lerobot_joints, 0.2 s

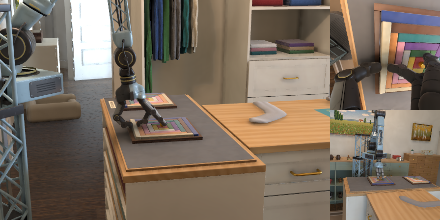R joints 43 32 0 142 0 -1 -1, 377 -291 37, 9 -9 -99, 75 -65 13, 13, tips 0 -21 158, 30 106 171, 0 15 160, -30 111 168. Torso joints 598. Base. Camera -917 -1480 575, 75 60 -26, 63 -78 0
{"j1.pos": 42.5, "j2.pos": 31.8, "j3.pos": 0.0, "j4.pos": 141.7, "j5.pos": -0.4, "j6.pos": -0.9, "j7.pos": -1.2, "grip.pos": 8, "thumb_x.pos": 0.0, "thumb_y.pos": -20.8, "thumb_z.pos": 157.9, "index_x.pos": 30.3, "index_y.pos": 105.9, "index_z.pos": 170.9, "middle_x.pos": 0.0, "middle_y.pos": 15.4, "middle_z.pos": 159.7, "ring_x.pos": -30.3, "ring_y.pos": 111.5, "ring_z.pos": 167.9, "t1.pos": 598.2, "forward.pos": 0.0, "left.pos": 0.0, "turn_left.pos": 0.0}

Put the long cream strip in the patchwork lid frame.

{"j1.pos": 42.4, "j2.pos": 27.9, "j3.pos": 0.1, "j4.pos": 141.3, "j5.pos": -0.3, "j6.pos": 3.6, "j7.pos": -1.1, "grip.pos": 11, "thumb_x.pos": 0.0, "thumb_y.pos": -22.7, "thumb_z.pos": 157.9, "index_x.pos": 30.3, "index_y.pos": 107.8, "index_z.pos": 169.5, "middle_x.pos": 0.0, "middle_y.pos": 18.5, "middle_z.pos": 159.7, "ring_x.pos": -30.3, "ring_y.pos": 111.3, "ring_z.pos": 168.2, "t1.pos": 598.4, "forward.pos": 0.0, "left.pos": 0.0, "turn_left.pos": 0.0}
